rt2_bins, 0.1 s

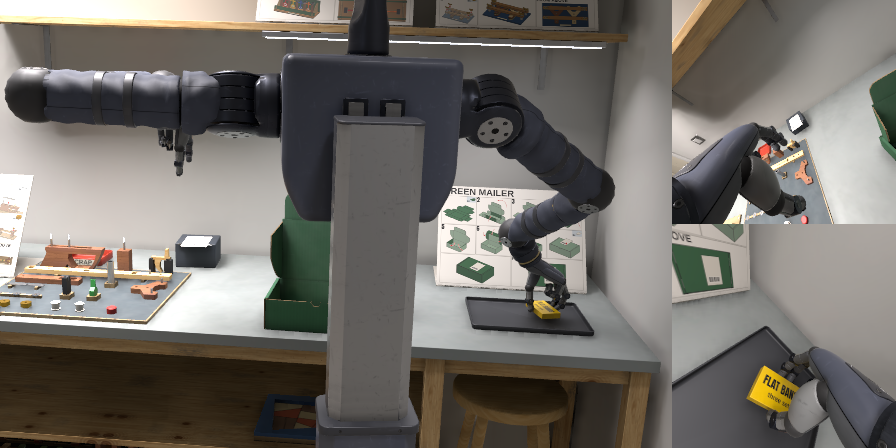R 477 -529 885, 0 0 -100, 6 -100 0, 46, tips 15 14 124, 24 74 125, 6 75 125, -10 42 56, -22 41 51. L 458 361 1236, 17 0 -98, -98 4 -17, 76, tips 16 -1 124, 24 -92 125, 7 -92 125, -10 -41 66, -21 -39 60. Base. Camera -1219 166 1504, 97 -9 -23, -9 -100 3

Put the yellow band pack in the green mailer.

0 126 136 139 128 128 137 173 128 128 128 128 128 128 128 128 128 128 128 128 128 128 128 128 128 128 128 128 128 53 128 128 128 128 128 128 128 128 128 128 128 128 128 128 128 128 128 128
